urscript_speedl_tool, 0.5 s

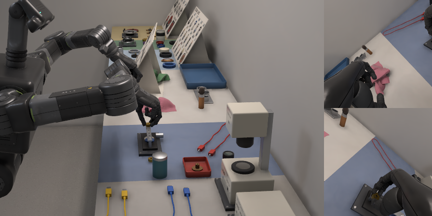R -48 668 1551, 0 100 1, 100 0 8, 9, tips 14 32 124, 24 55 125, 5 57 125, -9 40 58, -21 40 53. L -138 606 1790, 0 100 0, -100 0 -8, 22, tips 16 -21 107, 16 -73 108, 6 -43 74, -10 -40 66, -21 -39 59. Base. Camera 733, 0 37 93, 100 0 0

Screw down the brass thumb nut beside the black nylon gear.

speedl(in_tool([0.000, 0.001, 0.000, -0.01, 0.01, 0.44]), a=5) # right
rq_move(255) # right
set_thumb([0.004, 0.014, -0.007]) # right
set_index([-0.001, -0.007, -0.001]) # right
set_middle([0.000, -0.009, -0.005]) # right
set_ring([-0.002, 0.002, -0.001]) # right
set_little([-0.001, 0.004, -0.003]) # right
speedl(in_tool([0.000, 0.000, 0.000, 0.00, 0.00, 0.00]), a=5) # left
rq_move(195) # left
set_thumb([0.000, 0.000, 0.000]) # left
set_index([0.000, 0.000, 0.000]) # left
set_middle([0.000, 0.000, 0.000]) # left
set_ring([0.000, 0.000, 0.000]) # left
set_little([0.000, 0.000, 0.000]) # left
set_base([0.000, 0.000, 0.000])
